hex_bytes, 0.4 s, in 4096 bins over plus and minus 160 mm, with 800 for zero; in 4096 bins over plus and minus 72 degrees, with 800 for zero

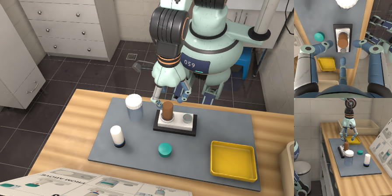R 39 515 438, 0 100 0, 68 0 74, 58, tips 0 -37 146, 32 18 146, -32 19 146. Base. Camera 670, -4 76 65, 100 5 0

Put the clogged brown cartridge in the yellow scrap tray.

7F67FE8FE800800800970800800800800800800800800800800800800
